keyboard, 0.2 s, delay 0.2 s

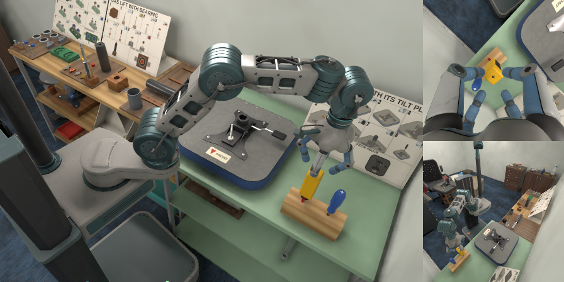R 320 656 549, 0 100 0, 56 0 83, 56, tips 0 -38 158, 38 0 157, 0 37 158, -38 0 157. Base. Camera 921, 2 72 69, 100 -2 0

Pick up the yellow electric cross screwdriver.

> f30
